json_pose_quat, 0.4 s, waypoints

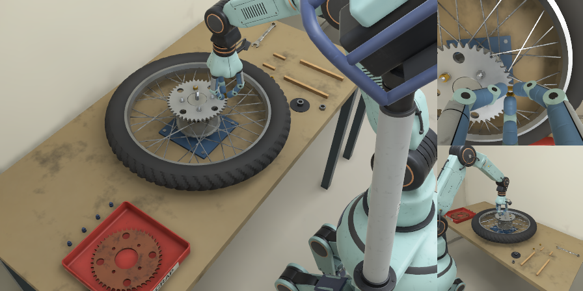R 469 26 184, 0 -1 -100, -87 50 -1, 10, tips 0 -13 146, 12 6 146, -11 6 146. Base. Camera -168 777 1083, 44 -49 -75, -76 -66 -1
{"arm": {"position": [0.469, 0.026, 0.184], "rotation": [0.002, 0.501, -0.865, 0.005], "gripper": 0.010, "thumb": [0.000, -0.013, 0.146], "index": [0.012, 0.006, 0.146], "middle": [-0.011, 0.006, 0.146]}, "base": [0.000, 0.000, 0.000]}

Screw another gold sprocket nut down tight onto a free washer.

{"arm": {"position": [0.510, 0.073, 0.182], "rotation": [-0.001, 0.681, -0.732, 0.006], "gripper": 0.000, "thumb": [0.000, -0.010, 0.145], "index": [0.008, 0.005, 0.144], "middle": [-0.007, 0.004, 0.144]}}
